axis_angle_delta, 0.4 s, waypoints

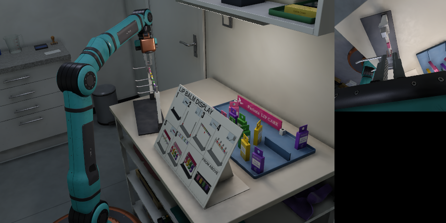R 613 313 245, -6 -16 -98, 91 -42 1, 12. Base. Camera -135 -1032 809, 46 74 -49, 82 -56 -8

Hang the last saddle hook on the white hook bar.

position: 0.0 -0.3 0.0; gripper: 0.0
base: 0.0 0.0 0.0
